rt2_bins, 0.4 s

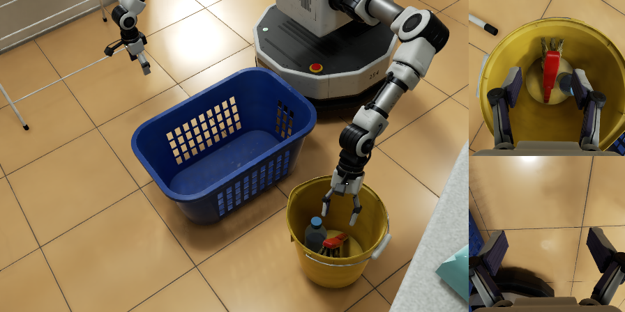R 679 -248 294, 0 0 -100, 0 -100 0, 96. L 564 701 328, 43 24 -87, 48 -88 -1, 63. Camera 1088 1188 1467, -29 -57 -77, -82 56 -11

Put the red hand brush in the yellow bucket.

0 128 128 128 128 128 128 0 127 127 162 123 139 128 88
